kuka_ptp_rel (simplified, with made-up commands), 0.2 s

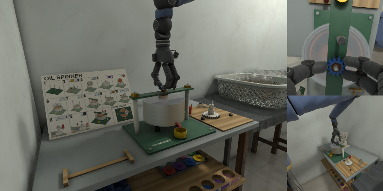R joints 107 25 -118 102 -68 10 5, 767 -96 194, 0 -1 -100, -94 35 -1, 30, tips 0 -27 158, 15 26 160, -15 26 160. Torso joints 749. Base. Camera 348 505 353, 65 -72 -25, -75 -66 -4

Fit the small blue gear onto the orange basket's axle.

PTP_REL {A1 0.25, A2 -0.25, A3 -0.64, A4 -0.08, A5 0.65, A6 0.20, A7 -4.03}
GRIP(15.3)
